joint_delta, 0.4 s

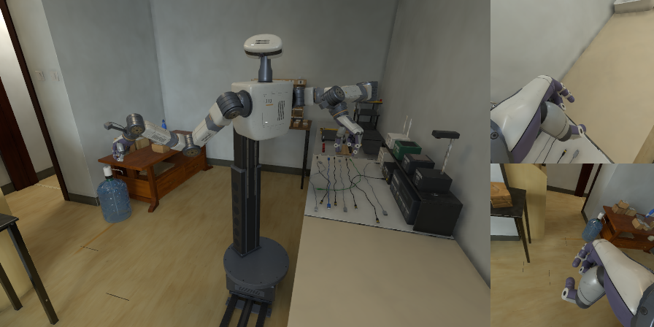R joints -44 15 104 109 8 -106 87, -191 -692 288, 5 -33 -94, -99 -13 0, 11, tips 17 28 106, 17 66 108, 7 43 74, -10 40 66, -21 39 59. L joints 99 27 -90 114 61 -88 99, 527 22 389, 2 -12 -99, -99 -16 0, 32, tips 15 -12 125, 16 -75 125, 6 -43 74, -10 -40 67, -21 -39 59. Torso joints 830. Base. Camera 1029 -828 719, -75 54 -39, 59 81 -1

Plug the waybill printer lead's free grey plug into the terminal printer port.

R500500499499500501500501t500500500i500500500m500500500r500500500l500500500 L411633458564381570556486t500492500i500508499m500500500r500500500l500500501
